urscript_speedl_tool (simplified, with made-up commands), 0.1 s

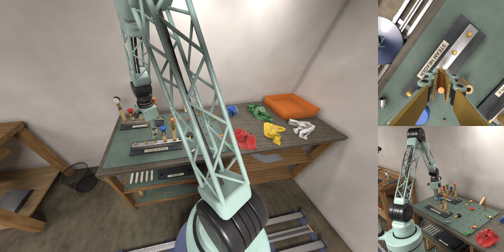R -246 620 618, 0 100 0, -64 0 77, 13. Base. Head -45 41. Camera 766, 0 66 75, 100 0 0

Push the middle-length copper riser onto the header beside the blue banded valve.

speedl(in_tool([0.001, 0.003, 0.054, 0.00, 0.00, 0.00]), a=5)
rq_move(255)
set_base([0.000, 0.000, 0.00])
set_head([0.00, 0.00])
